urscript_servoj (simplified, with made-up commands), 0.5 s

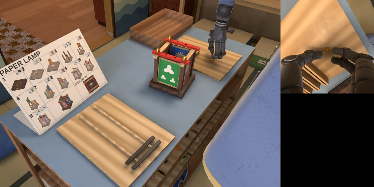R joints 87 60 -124 86 -54 1 -35, 705 -597 53, -1 1 -100, -88 47 1, 23, tips 0 -24 159, 15 22 160, -15 22 160. Torso joints 919. Base. Camera 29 404 797, 60 -43 -68, -58 -81 0
servoj([1.5213, 1.0486, -2.1604, 1.4963, -0.9395, 0.0207, -0.6179])
rq_move(216)
set_thumb([0.000, -0.024, 0.159])
set_index([0.015, 0.022, 0.160])
set_middle([-0.015, 0.022, 0.160])
set_torso([0.919])
set_base([0.000, 0.000, 0.0000])

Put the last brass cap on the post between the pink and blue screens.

servoj([1.4882, 1.0344, -2.1574, 1.4705, -0.9089, 0.0137, -0.6233])
set_index([0.015, 0.021, 0.160])
set_base([0.000, 0.000, 0.0005])
